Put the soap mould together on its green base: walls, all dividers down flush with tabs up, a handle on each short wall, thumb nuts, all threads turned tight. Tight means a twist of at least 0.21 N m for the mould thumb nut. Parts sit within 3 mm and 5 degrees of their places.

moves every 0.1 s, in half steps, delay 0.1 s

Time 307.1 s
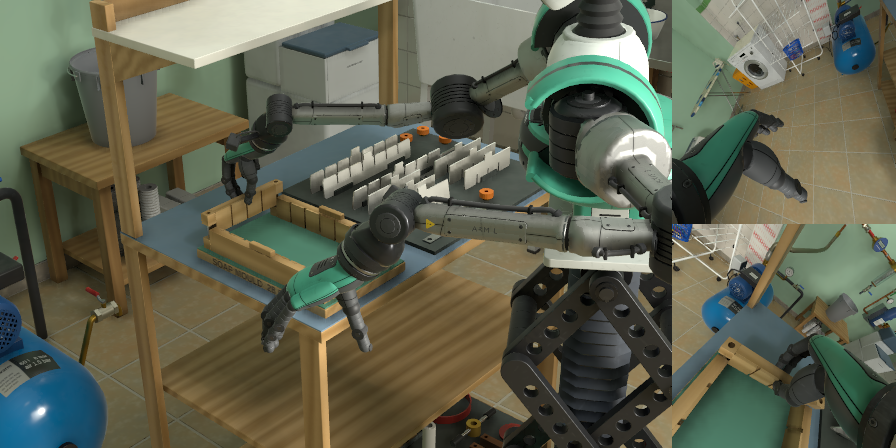C527 R444730726500600501427500568015t515532624i524561625m507562625r490543556l478542551e547678711 L485686535499600500598501478096t515512623i521394624m504394625r487393622l472396602e589633502

R501502496
hold
R500500500
R501500504
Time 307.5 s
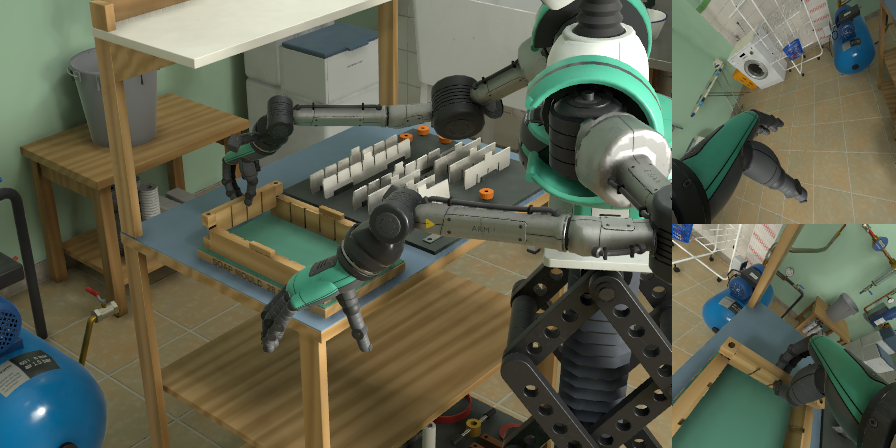C527 R444730726500600501427500568015t515532624i524562625m507562625r490543556l478542551e548678711 L485686535499600500598501478096t515512623i521394624m504394625r487393622l472396602e589633502

R501500507
hold
R500498500
R501498496
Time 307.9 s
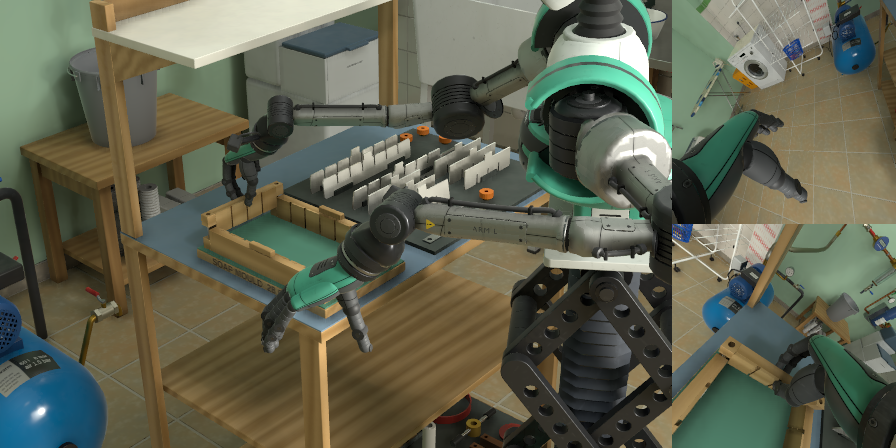C527 R444731727500600501426500568015t515532624i524561625m507562625r490543556l478542551e548678711 L485686535499600500598501478096t515512623i521394624m504394625r487393622l472396602e589633502

R500500492
R500500494
R500500500
R501500504
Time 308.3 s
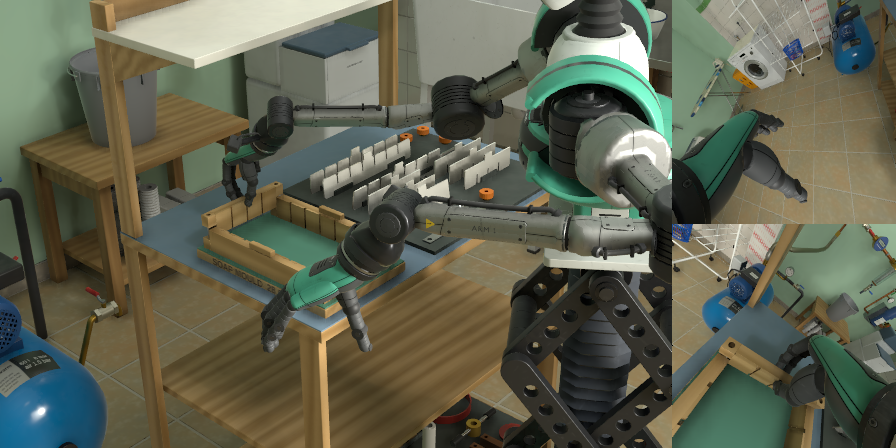C527 R444731726500600501427500568015t515532624i524562625m507562625r490543556l478542551e548678711 L485686535499600500598501478096t515512623i521394624m504394625r487393622l472396602e589633502

R501500507
hold
R500498500
R501498496
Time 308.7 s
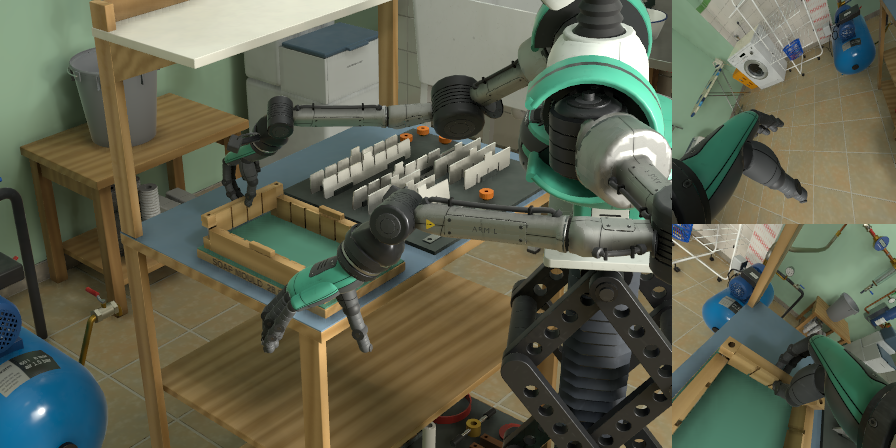C527 R444731727500600501426500568015t515532624i524561625m507562625r490543556l478542551e548678711 L485687535499600500598501478096t515512623i521394624m504394625r487393622l472396602e589633502

R501500493
R500500494
R499500499
R500500503
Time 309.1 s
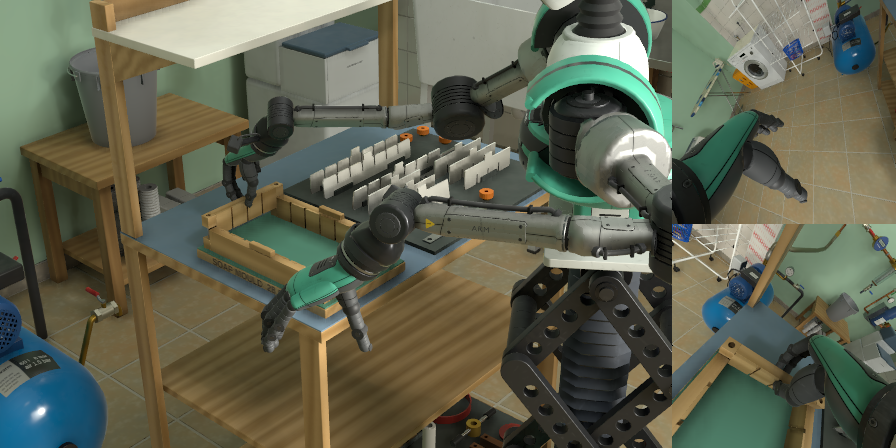C527 R444731726500600501427500568015t515532624i524562625m507562625r490543556l478542551e548678711 L485686535499600500598501478096t515512623i521394624m504394625r487393622l472396602e589633502

R501500507
hold
R500500500
R501500496
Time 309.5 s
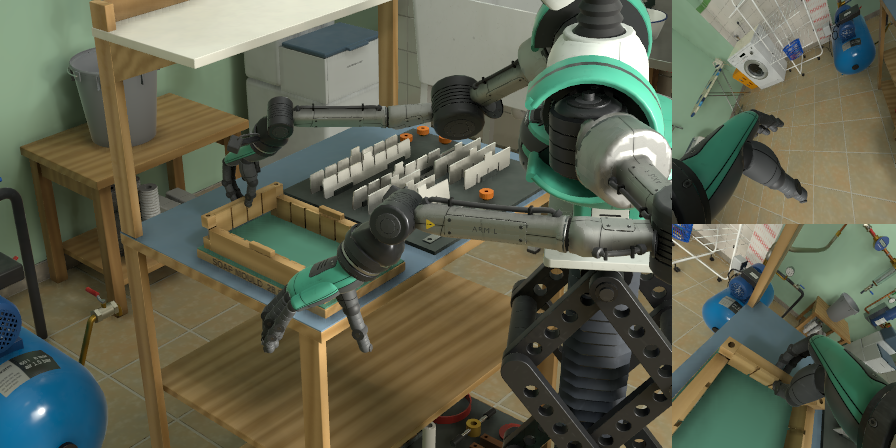C527 R444731727500600501426500568015t515532624i524562625m507562625r490543556l478542551e548678711 L485686535499600500598501478096t515512623i521394624m504394625r487393622l472396602e589633502

R501500493
Rt502516495m499492496
R500500500
hold
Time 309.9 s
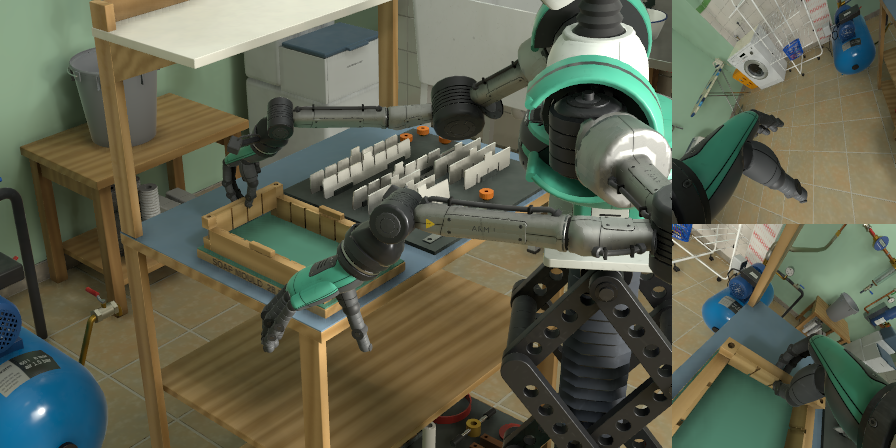C527 R444731726500600501427500568015t515532624i524562625m506562625r490543556l478542551e548678711 L485686535499600500598501478096t515512623i521394624m504394625r487393622l472396602e589633502

R501502501
hold
hold
hold
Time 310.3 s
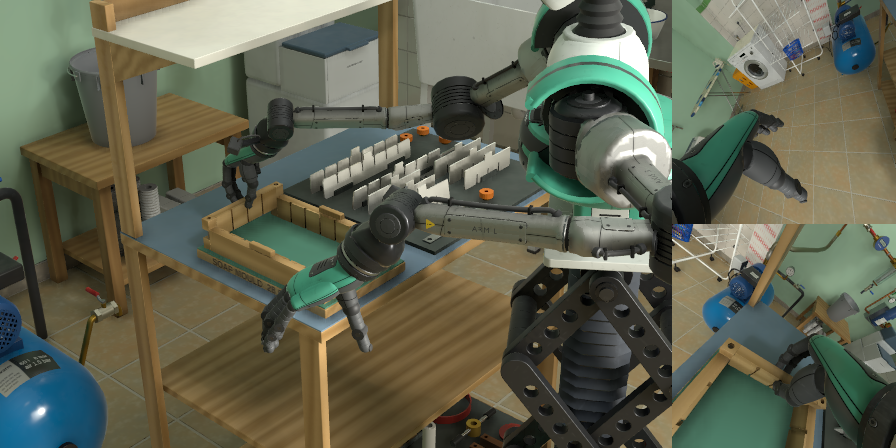C527 R444732726500600501426500568015t515532624i524561625m506562625r490543556l478542551e548678711 L485686535499600500598501478096t515512623i521394624m504394625r487393622l472396602e589633502

R501496501499500501500
R501492501496498501500
R500490503496498501500
R496492501
R494496500499500501500
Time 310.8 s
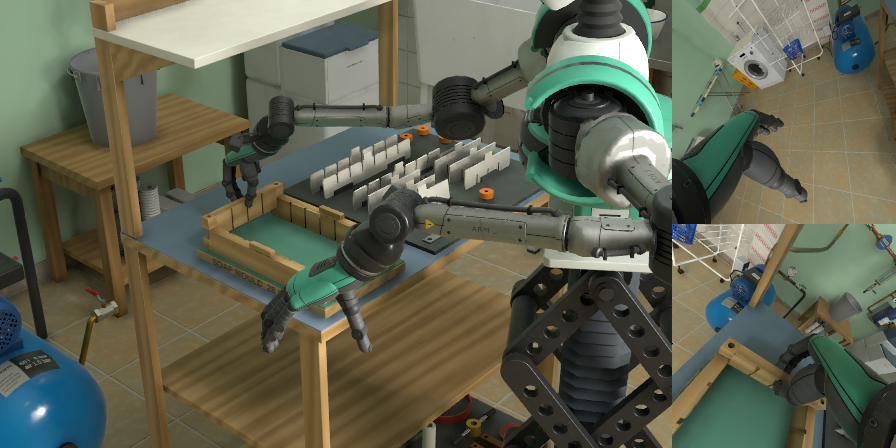C527 R444731727500600499426501567015t515532624i524561625m506562625r490543556l478542551e548678711 L485686535499600500598501478096t515512623i521394624m504394625r487393622l472396602e589633502

R499498499
R506498500
R510498501
R507500501
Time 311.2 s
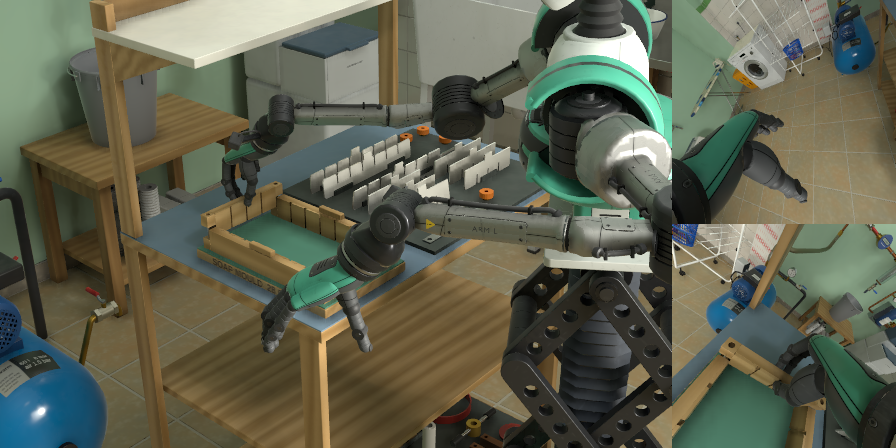C527 R444731727499600498426501567015t515532624i524561625m506561625r490543556l478542551e548678711 L485686535499600500598501478096t515512623i521394624m504394625r487393622l472396602e589633502

R501502501
R497500500
R494500500
R493500499
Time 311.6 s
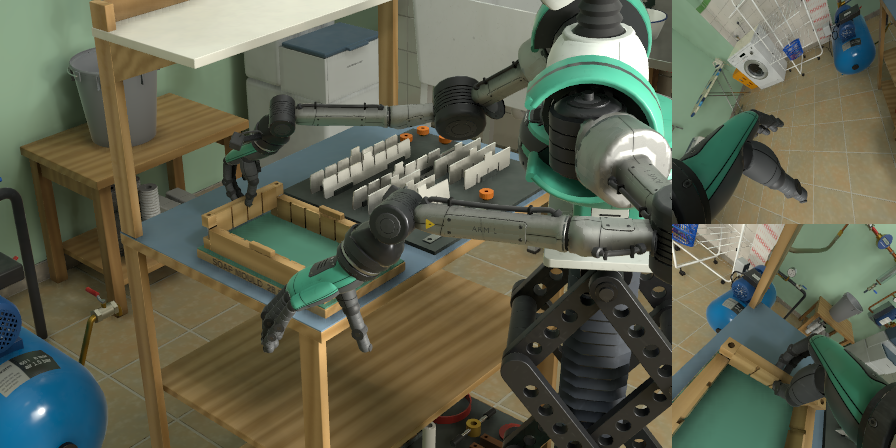C527 R444731727499600498426501567015t515532624i524562625m506562625r490543556l478542551e548679711 L485686535499600500598501478096t515512623i521394624m504394625r487393622l472396602e589633502

R499500499
R504498501
R507498501
R507498501
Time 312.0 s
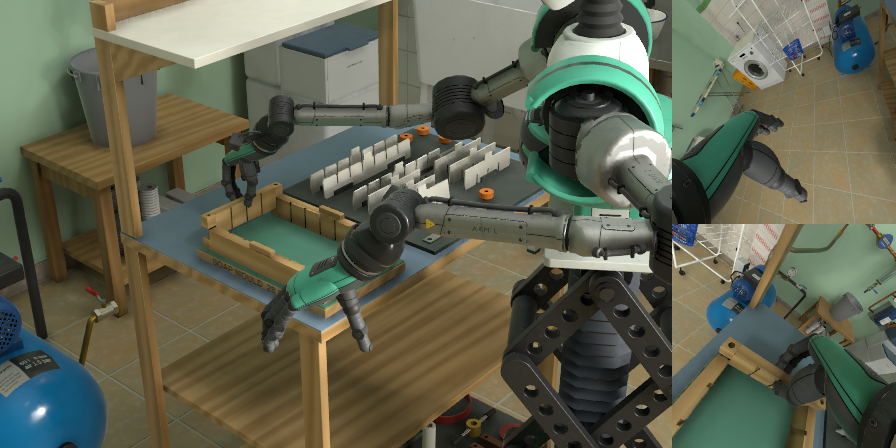C527 R444731727499600498426501567015t515532624i524561625m506562625r490543556l478542551e548678711 L485686535499600500598501478096t515512623i521394624m504394625r487393622l472396602e589633502

R503500500
R497502500
R494502500
R494498500
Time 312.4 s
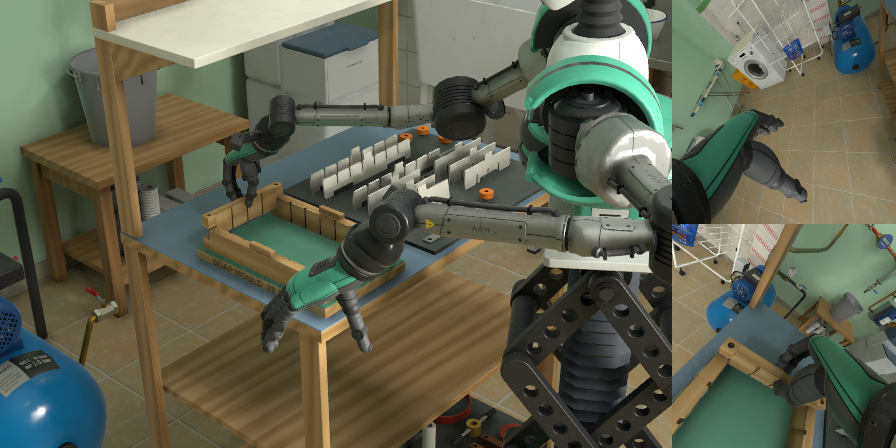C527 R444731727499600498426501567015t515532624i524561625m506562625r490543556l478542551e548679711 L485686535499600500598501478096t515512623i521394624m504394625r487393622l472396602e589633502

R499498499
R503498500
R507500501
R507500501
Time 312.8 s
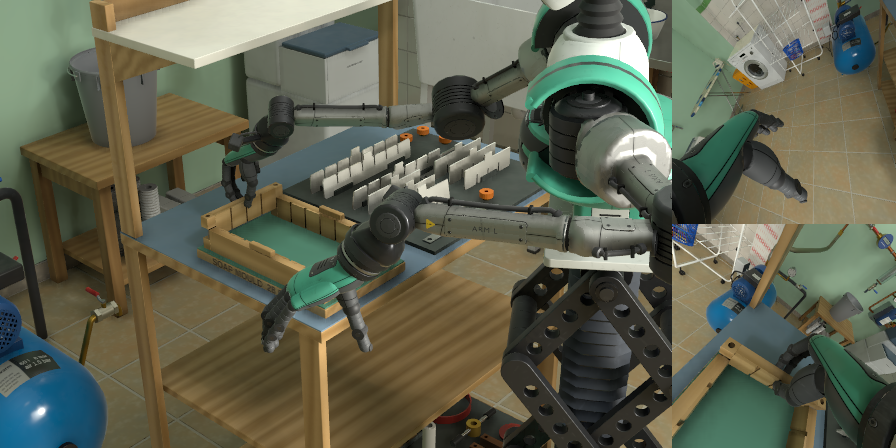C527 R444731727499600498426501567015t515532624i524561625m506561625r490543556l478542551e548678711 L485686535499600500598501478096t515512623i521394624m504394625r487393622l472396602e589633502

R503500500
R497500500
R494500500
R493498499
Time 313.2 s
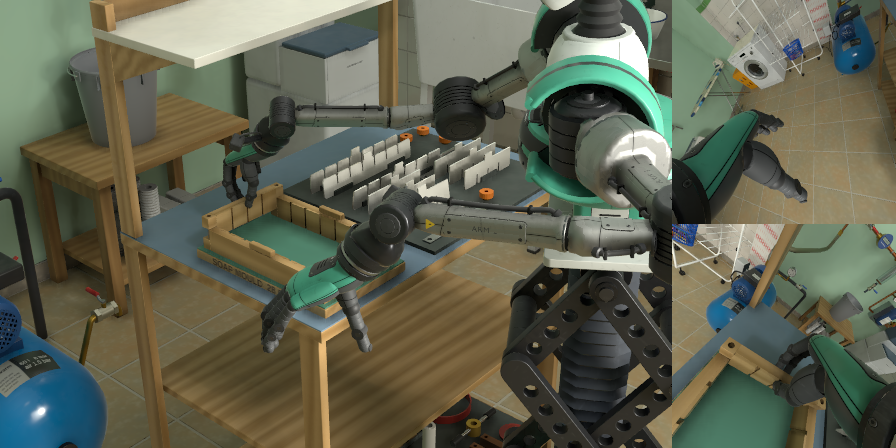C527 R444732727499600498426501567015t515532624i524561625m506562625r490543556l478542551e548679711 L485686535499600500598501478096t515512623i521394624m504394625r487393622l472396602e589633502

R499498499
R503498500
R504502501t501516495m500493498
hold
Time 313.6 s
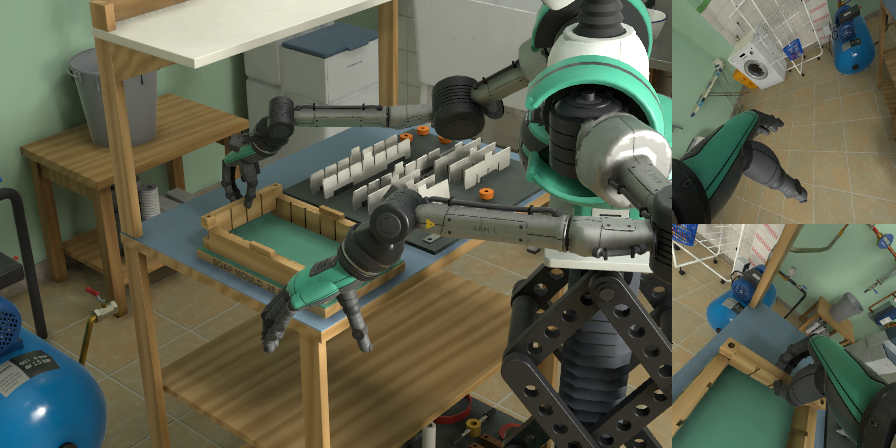C527 R444732727499600498426501567015t515532624i524561625m506561625r490543556l478542551e548678711 L485686535499600500598501478096t515512623i521394624m504394625r487393622l472396602e589633502

hold
hold
R500510500
R500520500499498501500
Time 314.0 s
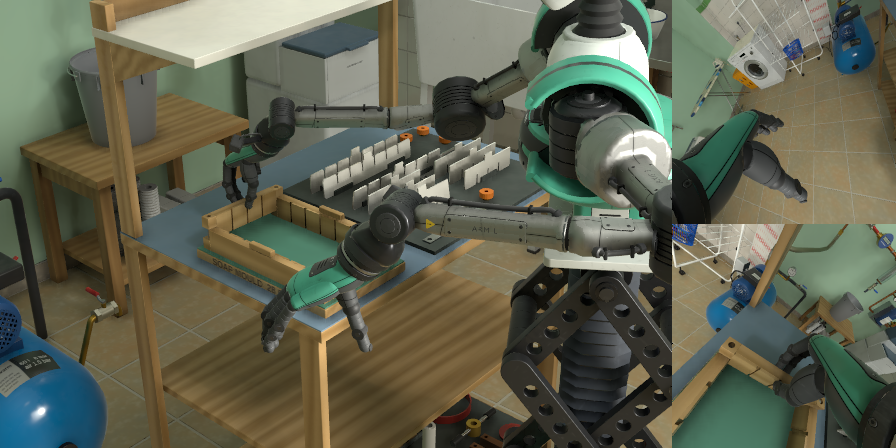C527 R444732727499600498426501567015t515532624i524561625m506562625r490543556l478542551e548679711 L485686535499600500598501478096t515512623i521394624m504394625r487393622l472396602e589633502

R501524499
R501520499
R503518500
Rt501512497i499494499m500495498
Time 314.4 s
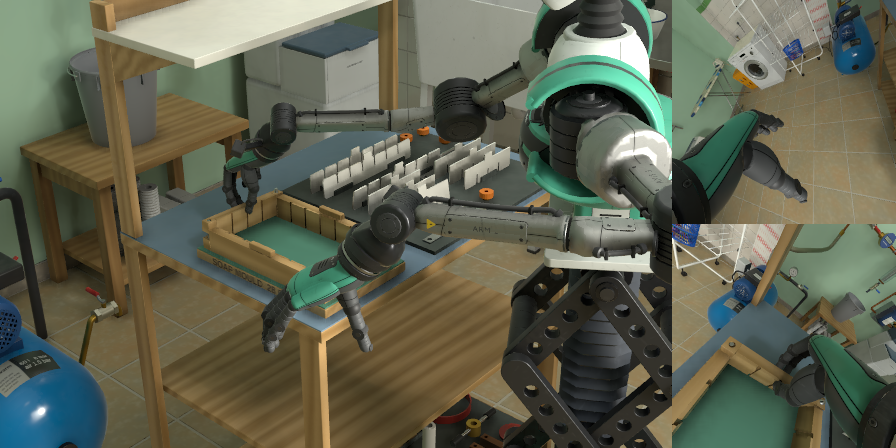C527 R444735727498600498425500566015t515532624i524561625m506561625r490543556l478542551e548679710 L485686535499600500598501478096t515512623i521394624m504394625r487393622l472396602e589633502

Rt500504499i500498499m500498499
Rt500499500i500501500m500501500
Rt500499500i500501500m500501500
Rt500499500i500502500m500502500
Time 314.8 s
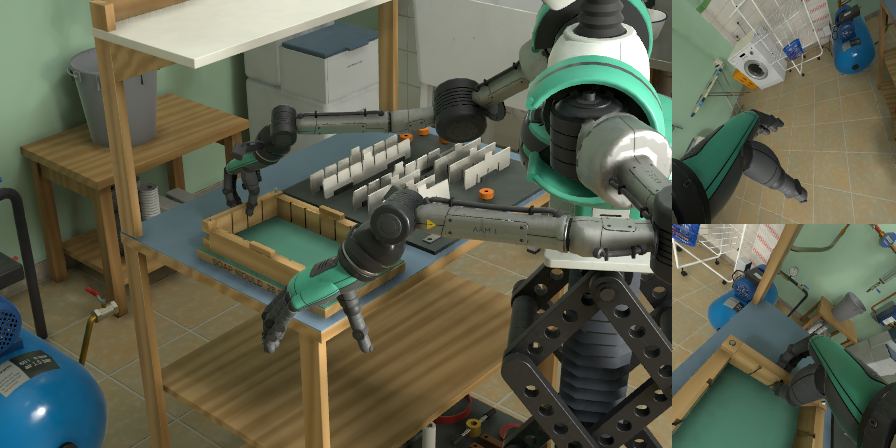C527 R444736727498600497425500566017t515530624i524562625m506562625r490543556l478542551e548679710 L485687535499600500598501478096t515512623i521394624m504394625r487393622l472396602e589633502

Rt500498500i500502500m500502500
Rt500497500i500503500m500503500
Ri500503500m500503500r500499501l500499501
Rr500499502
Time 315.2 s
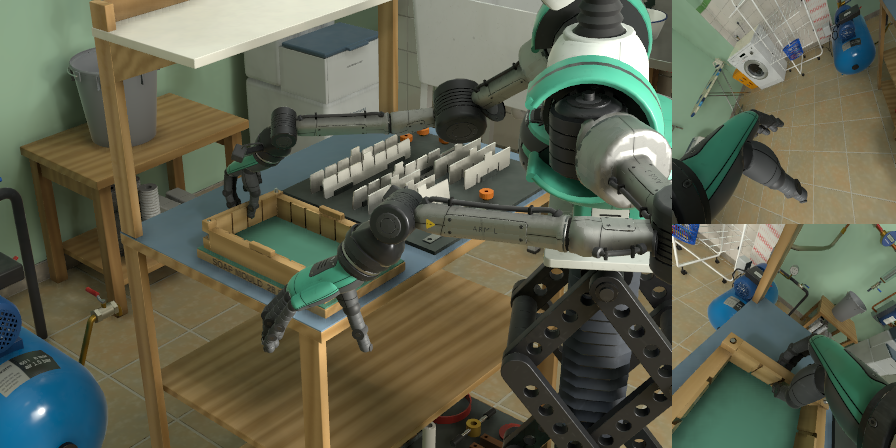C527 R444737727498600497425501566022t515528624i524565625m507565625r490543556l478542551e549680710 L485686535499600500598501478096t515512623i521394624m504394625r487393622l472396602e589633502

Rr500498506l500499504
Rm500501500r500499504
Rl501499506
Rr500500502
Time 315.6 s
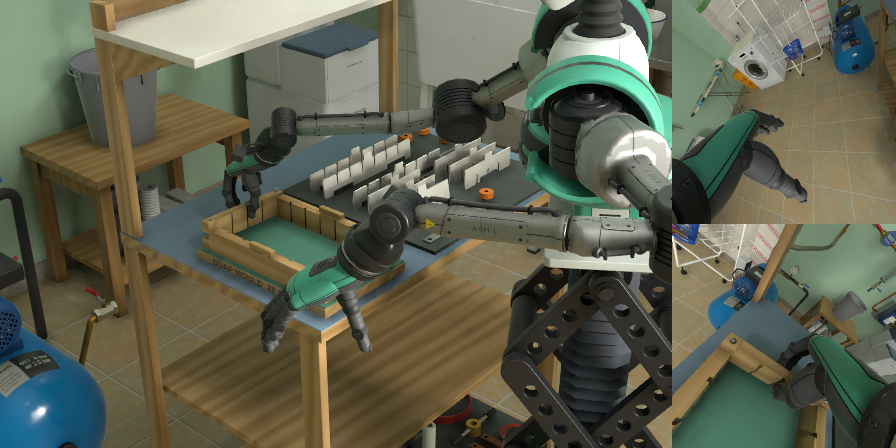C527 R444737727498600497425501566025t515527624i524567625m507567625r490541561l478540554e549680710 L485686535499600500598501478096t515512623i521394624m504394625r487393622l472396602e589633502

Rl501499504
Rr500500502
R497500497r500500502
R489496489501500499500r500500502
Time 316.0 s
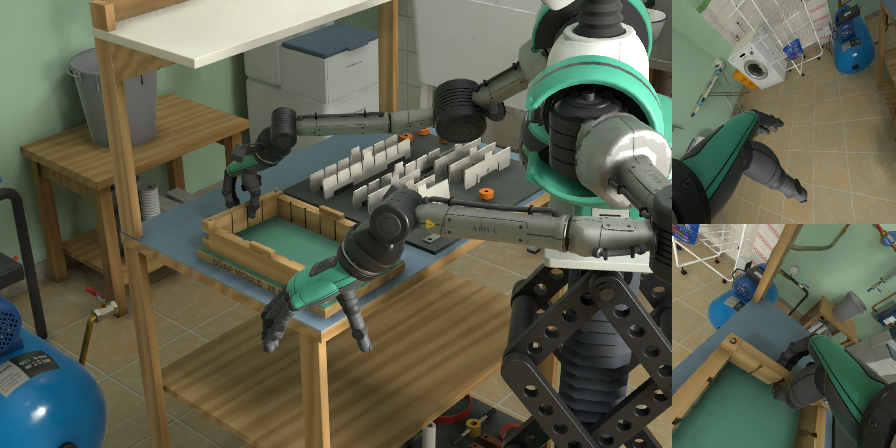C527 R444737727498600497425501566026t515526624i524567625m507567625r490541563l479539559e549680710 L485686535499600500598501478096t515512623i521394624m504394625r487393622l472396602e589633502

R480492477503502497500r500500502
R472490469504502496500
R469490466504502496500
R470490468
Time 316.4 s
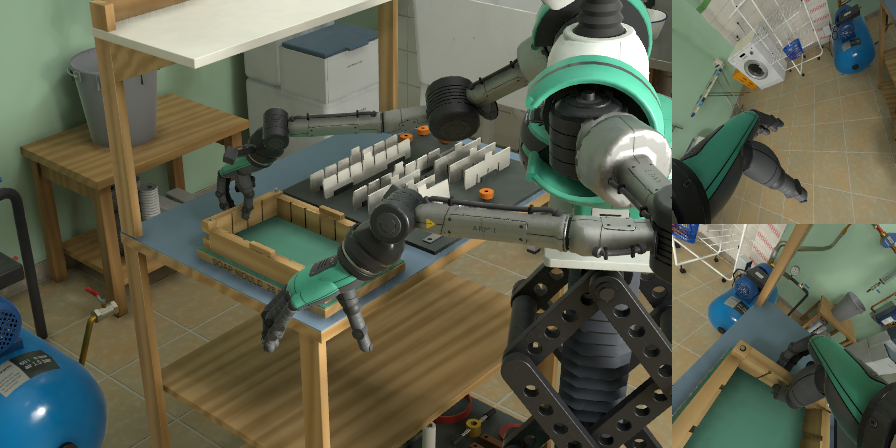C527 R441736723500600499426501567026t515526624i524567625m507567625r490541565l479539560e544676706 L485686535499600500598501478096t515512623i521394624m504394625r487393622l472396602e589633502

R477492475503502497500
R487494484
hold
R500500500
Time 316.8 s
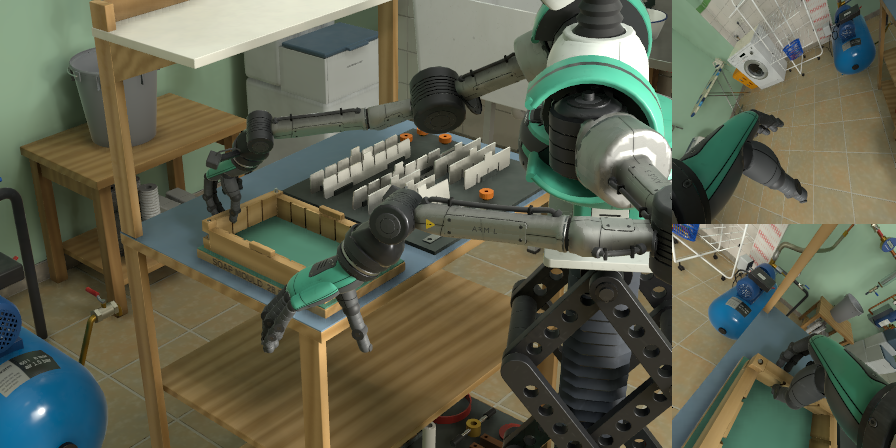C527 R436734718502600501427501568026t515526624i524567625m507567625r490541566l479539560e537669699 L485686535499600500598501478096t515512623i521394624m504394625r487393622l472396602e589633502

Rt500503500i500497500m500498500
Rt500505500i500495500m500495500
Ri500495500
Rt500504500i500495500m500495500
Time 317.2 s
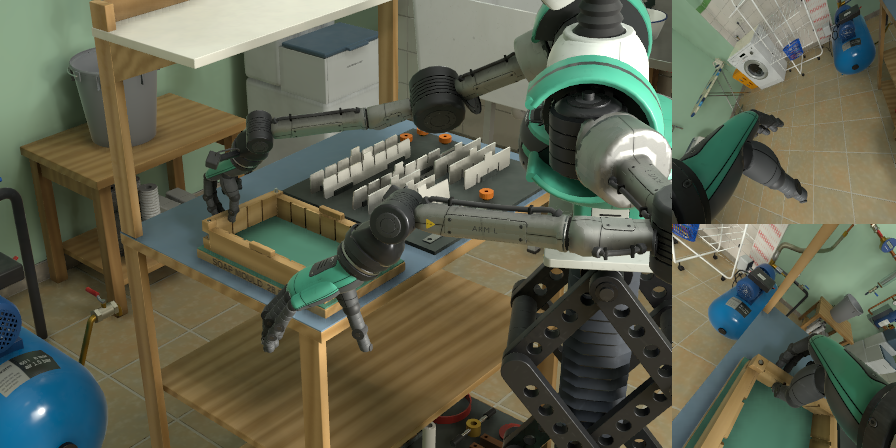C527 R436734718502600501427501568019t515530624i524563625m507564625r490541566l479539560e537669699 L485686535499600500598501478096t515512623i521394624m504394625r487393622l472396602e589633502

R500500500t500499500i500499500m500495500
Rt501505499i499497499m500498499
Rt502516495i498493497m499495497r500500498l500500498
Rt503525491i498489496m499491495r500500497
Rt503525490i498488496m499489495r500500497l501500497
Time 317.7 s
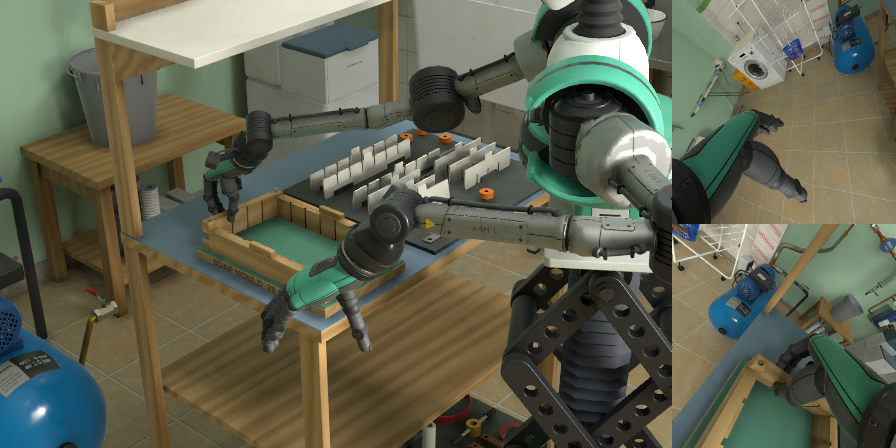C527 R436734718502600501427501568015t515531624i523562625m506562625r490541564l479539559e537669699 L485686535499600500598501478096t515512623i521394624m504394625r487393622l472396602e589633502

Ri498487496r500500497
Rt503524491r500500497l501501497
Rr500500497
Rr500500497l500500498
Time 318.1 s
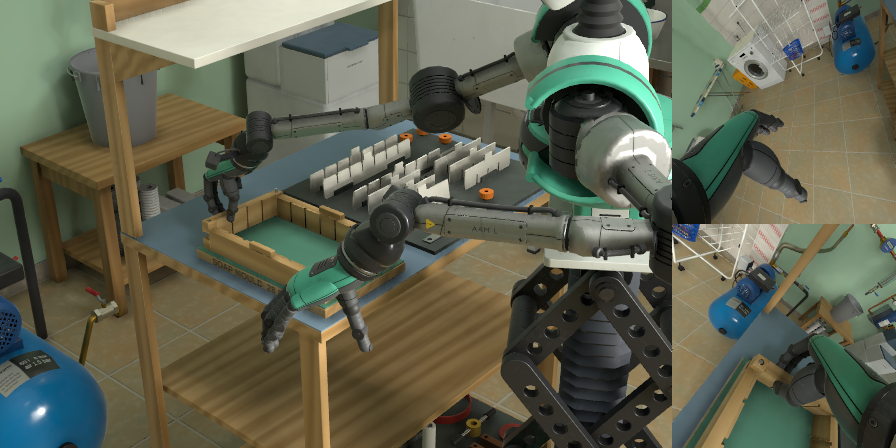C527 R436734718502600501426501568014t515532624i523561625m506562625r490540561l479540555e537669699 L485686535499600500598501478096t515512623i521394624m504394625r487393622l472396602e589633502

Rr500501497l500500498
hold
hold
R501500499r499501498l500501499
R501502496
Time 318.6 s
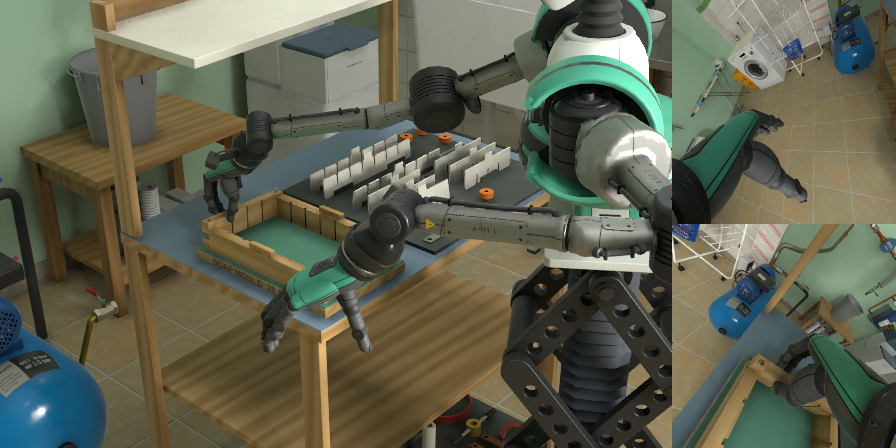C527 R436734718502600501426501568014t515532624i523561625m506562625r490541557l479540553e537669699 L485686535499600500598501478096t515512623i521394624m504394625r487393622l472396602e589633502

R501504499
R500506500t502523491r500501499l500501499
R500506503
R500504506
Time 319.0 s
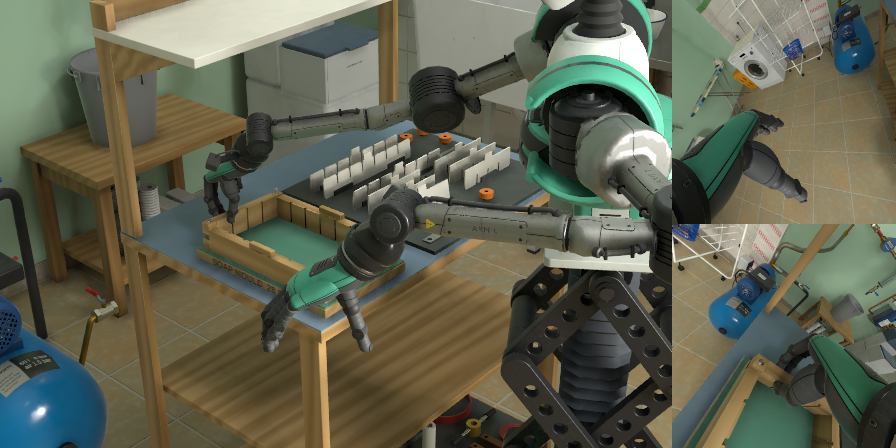C527 R436735718502600501427501568014t514532624i523561625m506562625r490542556l478541551e537669698 L485686535499600500598501478096t515512623i521394624m504394625r487393622l472396602e589633502

R500502503
R500502500
R503502497
R501502496
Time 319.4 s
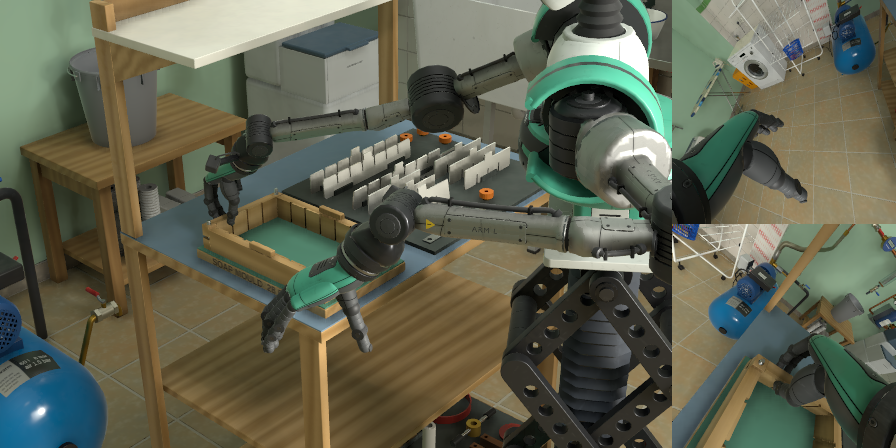C527 R435736718502600501427501568014t514532624i523561625m506562625r490543556l478542551e536668698 L485686535499600500598501478096t515512623i521394624m504394625r487393622l472396602e589633502

R501504499
R501504501
R501504504
R500504506
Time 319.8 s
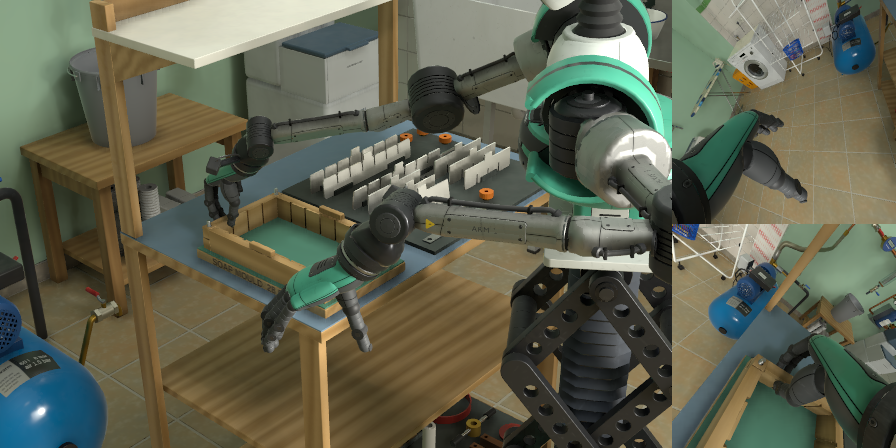C527 R436737718502600501426501568014t514532624i523562626m506562625r490543556l478542551e536669697 L485686535499600500598501478096t515512623i521394624m504394625r487393622l472396602e589633502

R500502503
R500502500
hold
hold
hold
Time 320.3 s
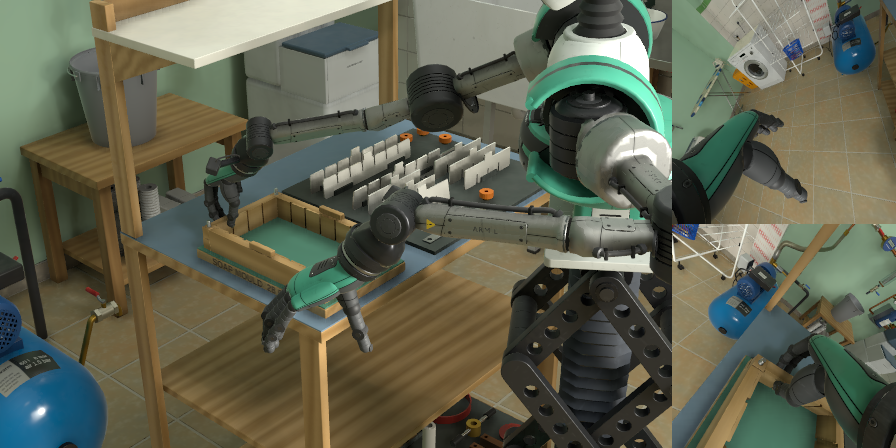C527 R436737718502600501427501568014t514532624i523561626m506562625r490543556l478542551e536668697 L485686535499600500598501478096t515512623i521394624m504394625r487393622l472396602e589633502

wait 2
Rt501512497i500493498m500494498
Rt501500500i500499500m500499500
Rt500499500i500501500m500501500
Rt500499500i499502500m500502500
Rt500499500i499503500m500503500
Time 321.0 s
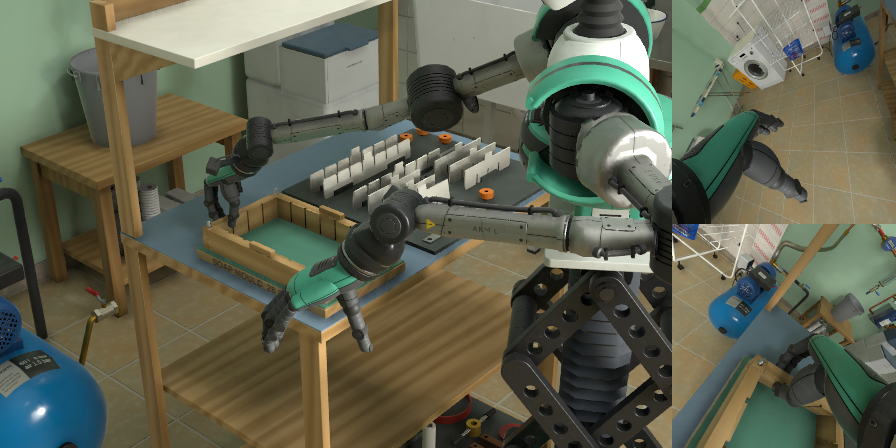C527 R436737718502600501427501568018t515529624i523562626m506563625r490543556l478542551e536668697 L485686535499600500598501478096t515512623i521394624m504394625r487393622l472396602e589633502

Rt500498500i500503500m500503500
Rt500497499i500503500
hold
Rt500499500i500502500m500501500r500498503l500500502
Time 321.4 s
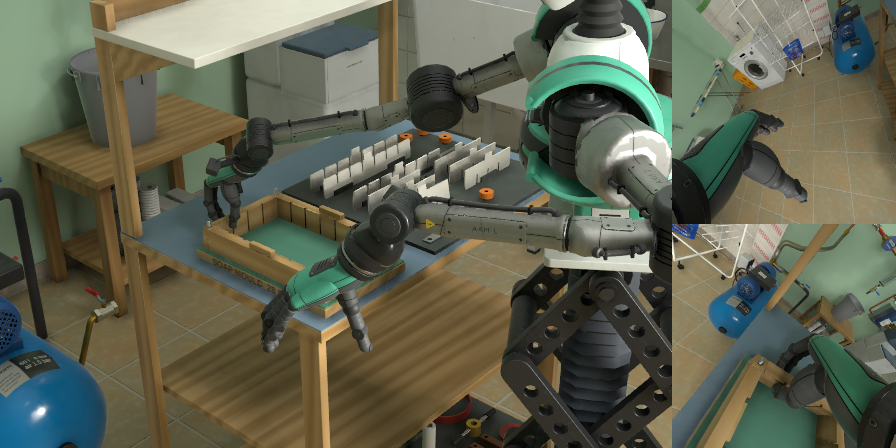C527 R436738718502600501427501568024t514527624i523566626m506566625r490543556l478542551e536668697 L485686535499600500598501478096t515512623i521394624m504394625r487393622l472396602e589633502

Ri501501500r500498506l500499503
Rr500499504l501497504
Rm500501500r500501505l501498505
Rt501500500r500500505l500500503
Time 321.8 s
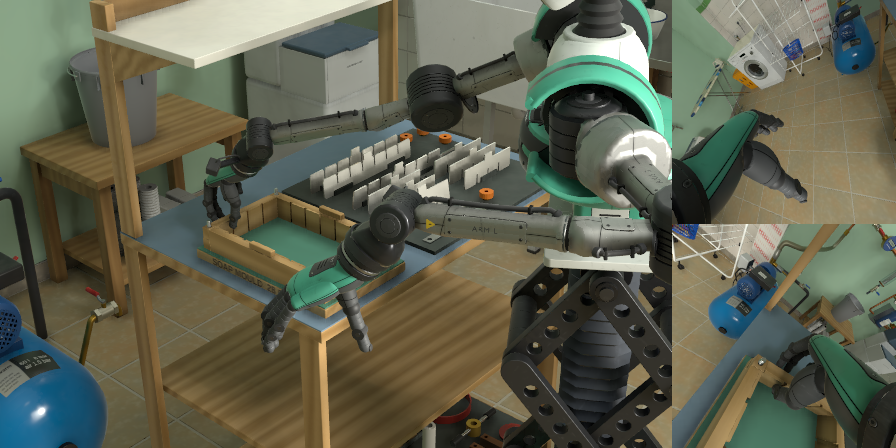C527 R436738718502600501426501568026t514526624i524567626m506567625r490541561l478539555e536668697 L485686535499600500598501478096t515512623i521394624m504394625r487393622l472396602e589633502

Rl500501503
Rl500500502
R501490499r500500501
R503478500
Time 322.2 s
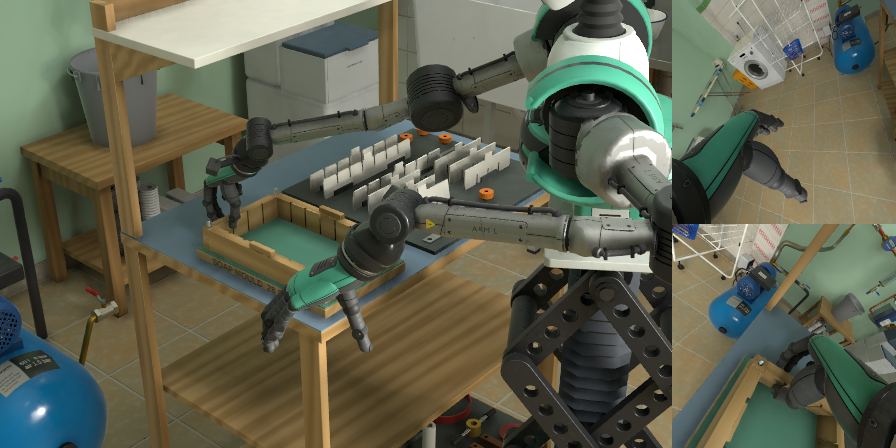C527 R436738718502600501426501568026t515527624i524567626m506567625r490541565l478539559e536668697 L485686535499600500598501478096t515512623i521394624m504394625r487393622l472396602e589633502

R501462501l501500501
R501448501
R500446500
R501456501
